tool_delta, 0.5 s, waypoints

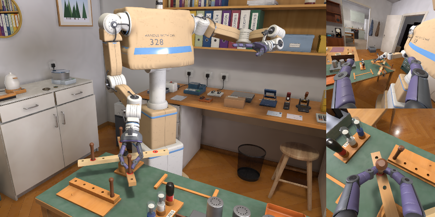R -129 547 859, -1 77 -64, -100 0 2, 8, tips 0 -12 145, 0 12 146. L 416 110 1235, -84 7 -54, -54 -22 81, 126, tips 0 75 146, 0 -74 147. Base. Camera 666, 0 33 95, 100 -1 0

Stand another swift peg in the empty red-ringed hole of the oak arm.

R500500500500500500507t500495500i500505500 L500500500500500500500 B500500500
